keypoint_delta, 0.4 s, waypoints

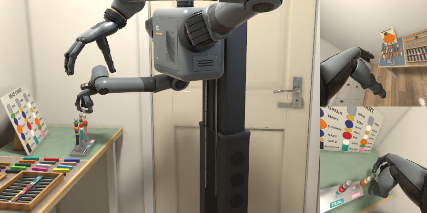R -361 487 1937, -5 100 4, -67 -6 74, 11, tips 17 27 107, 26 65 109, 6 44 75, -13 40 66. L -192 168 1156, -6 100 -1, 93 6 38, 96, tips 17 13 122, 29 -106 123, 6 -107 125, -18 -107 121. Base. Camera 639, -1 23 97, 100 2 0

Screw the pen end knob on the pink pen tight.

R497500504513500509484500463t500500500i500500500m500500500r500500500 L500500499 B500500500
